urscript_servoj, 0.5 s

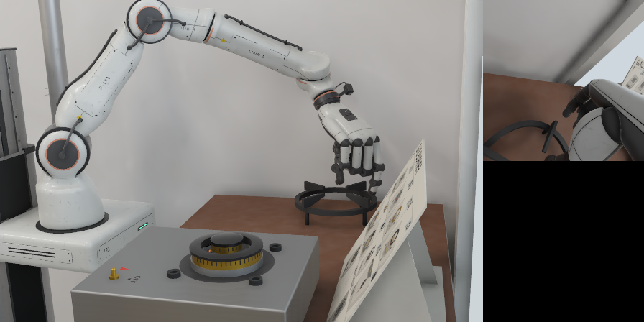R joints -33 31 84 -57 65 67, 687 277 107, -3 1 -100, 84 -53 -3, 55, tips 22 14 177, 22 119 178, 9 62 106, -14 57 94, -30 55 85. Torso joints 439. Base. Camera 950 -1118 514, -36 90 -24, 93 36 -4
servoj([-0.5681, 0.5440, 1.4645, -0.9951, 1.1375, 1.1726])
rq_move(153)
set_thumb([0.022, 0.014, 0.177])
set_index([0.022, 0.119, 0.178])
set_middle([0.009, 0.062, 0.106])
set_ring([-0.014, 0.057, 0.094])
set_little([-0.030, 0.055, 0.085])
set_torso([0.439])
set_base([0.000, 0.000, 0.0000])

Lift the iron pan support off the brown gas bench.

servoj([-0.5719, 0.5559, 1.4555, -0.9880, 1.1258, 1.1789])
rq_move(152)
